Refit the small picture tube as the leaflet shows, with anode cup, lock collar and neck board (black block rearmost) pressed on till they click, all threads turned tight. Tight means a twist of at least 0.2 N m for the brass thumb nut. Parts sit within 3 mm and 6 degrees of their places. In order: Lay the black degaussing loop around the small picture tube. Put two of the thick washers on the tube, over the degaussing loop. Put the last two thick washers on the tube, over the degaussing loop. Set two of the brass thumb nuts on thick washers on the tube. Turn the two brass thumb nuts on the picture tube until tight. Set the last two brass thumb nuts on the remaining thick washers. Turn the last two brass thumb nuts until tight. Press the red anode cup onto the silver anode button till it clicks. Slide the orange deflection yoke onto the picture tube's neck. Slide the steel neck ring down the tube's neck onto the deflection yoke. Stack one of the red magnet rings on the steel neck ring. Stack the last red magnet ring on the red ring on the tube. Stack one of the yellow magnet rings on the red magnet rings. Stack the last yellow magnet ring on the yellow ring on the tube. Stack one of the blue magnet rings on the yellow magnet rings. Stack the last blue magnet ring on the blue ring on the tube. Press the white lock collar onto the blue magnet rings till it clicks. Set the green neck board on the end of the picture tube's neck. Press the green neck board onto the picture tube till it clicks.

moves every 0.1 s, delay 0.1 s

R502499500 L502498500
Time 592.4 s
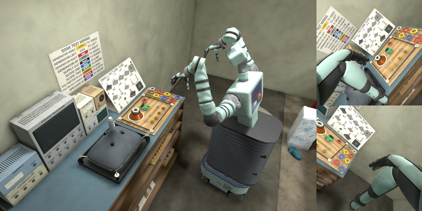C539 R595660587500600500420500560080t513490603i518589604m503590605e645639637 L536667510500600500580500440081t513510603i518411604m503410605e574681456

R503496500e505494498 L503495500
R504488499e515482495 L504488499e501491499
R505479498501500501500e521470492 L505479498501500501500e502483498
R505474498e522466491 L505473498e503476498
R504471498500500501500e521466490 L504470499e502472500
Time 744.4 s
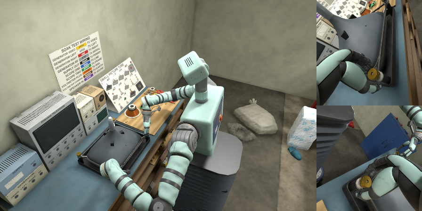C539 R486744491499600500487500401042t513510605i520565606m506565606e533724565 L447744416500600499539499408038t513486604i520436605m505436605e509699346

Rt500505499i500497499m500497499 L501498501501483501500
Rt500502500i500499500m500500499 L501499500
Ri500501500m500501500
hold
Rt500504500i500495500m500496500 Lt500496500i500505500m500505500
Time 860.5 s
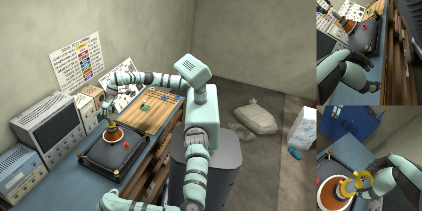C539 R436687469499600501442500419042t513511605i520566605m505566605e486674543 L458724365500600500522500403036t513485604i520437606m506436605e532679334

R501500500
R502506501500502501500
R502512502500504502500
R502513502
R502512501
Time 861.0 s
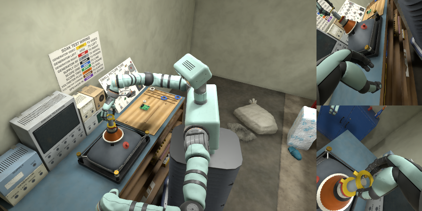C539 R436692469497600502439499421042t513511605i520566605m505566605e486677545 L458725365500600500522500403036t513485604i520437606m506436605e532679334

R501512500
R501512501
R501515501
R502518501
R502516501
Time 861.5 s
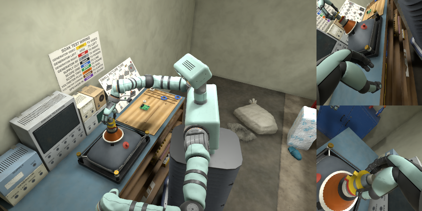C539 R436701469497600502439499421042t513511605i520566605m505566605e487683546 L458725365500600500522500403036t513485604i520437606m506436605e532679334

R501512501
R501506501
hold
hold
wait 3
R501499502
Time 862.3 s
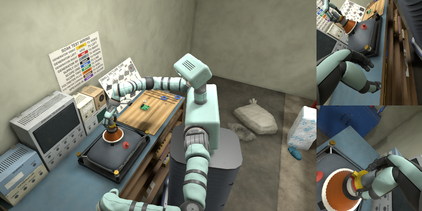C539 R436704469497600502439499421042t513511605i520566605m505566605e487685546 L458725365500600500522500403036t513485604i520437606m506436605e532679334

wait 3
Rt500505500i500498500m500497500
Rt499500500i500499500m500499500
Rt500499500i500501500m500501500
Rt500499500i500502500m500502500
Rt500498500i500503500m500503500
Rt500497500i500503500m500503500
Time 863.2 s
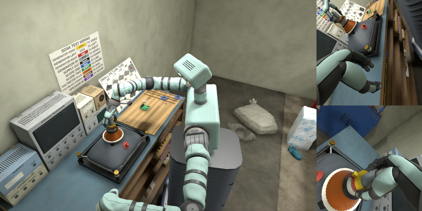C539 R436704469497600502439499421047t512509605i520568605m506568606e488685546 L458725365500600500522500403036t513485604i520437606m506436605e532679334

hold
Rt500499500i500502500m500502500
R502490501
R502477501
R503464504
R505455509
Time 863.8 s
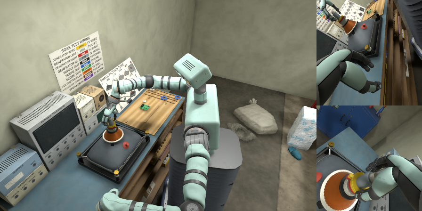C539 R436698469497600502439499421050t512507605i520570605m506571606e487682546 L458725365500600500522500403036t513485604i520437606m506436605e532679334

R511463520
R519481537e511496531
R524497548e517508542
R525505552e522511544
R524510551 Le499503500
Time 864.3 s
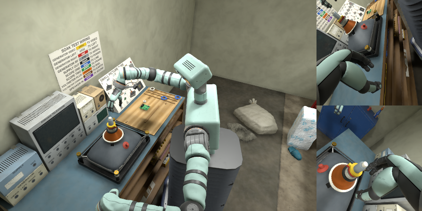C539 R446687489496600501439498421050t512507605i520570605m506571606e494677564 L458724366500600500522500403036t513485604i520437606m506436605e532679334

R523513548500500498500
R523516547
R523517548
R523520548
R523520548500501499500
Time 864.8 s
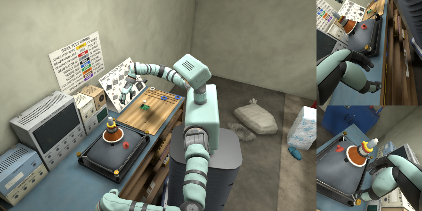C539 R458696515497600501439499421050t512507605i520570605m506571606e513684586 L458725365500600500522500403036t513485604i520437606m506436605e532680334

R523519548e545512527
R523520548e547510523
R523520548e548507520
R523520548501500498500e547505517
R523520547500501498500
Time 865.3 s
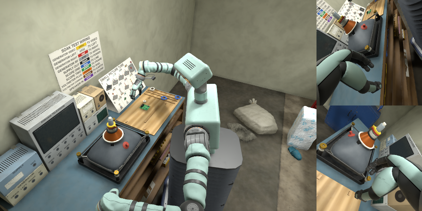C539 R470707541498600500438499422050t512507605i520570605m506571606e540689599 L458724365500600500522500403036t513485604i520437606m506436605e532680334

R524520547500502499500
R526520546501503499500
R527520545501504499500e545504503
R528520544500505499500e542511499
R530520544500507499500e543514496
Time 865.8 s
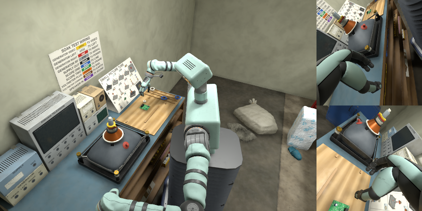C539 R483718565498600499433498426050t512507605i520570605m506571606e566691602 L458724366500600500522500403036t513485604i520437606m506436605e532680334

R532520542501509499500e542515493
R534520541501510499500e541517490
R535520540501512498500e540516488
R537520538501514498500e539516485
R539519536501515499500
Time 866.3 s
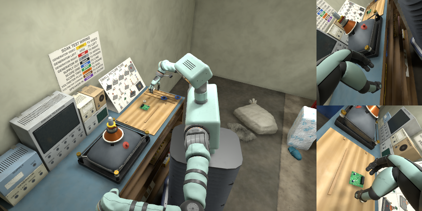C539 R501729587499600499419499441050t512507605i520570605m506571606e589701595 L458724366500600500522500403036t513485604i520437606m506436605e532680334

R540519534501517499500
R540518531500518499500
R539516527500519499500
R537515524501519499500
R536514521501519499500
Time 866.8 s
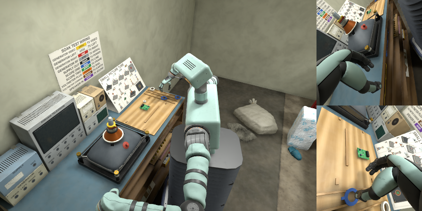C539 R521738603499600500404499471050t512507605i520570605m506571606e608708583 L458724366500600500522500403036t513485604i520437606m506436605e532680334

R535512518500519499500e524510475
R534511515500519499500
R532511513501519499500
R529512510501518500500
R525515508500518500500
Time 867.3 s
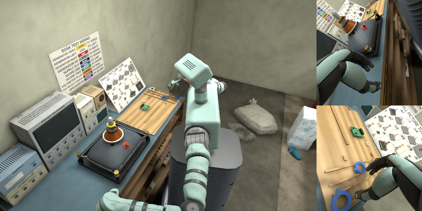C539 R537744610500600500400500503050t512507605i520570605m506571606e618712572 L458724366500600500522500403036t513485604i520437606m506436605e532680334

R520519505500518499500
R514521502500516499500e503517478
R508518501500513500500
R503512500500508500500
R501505499
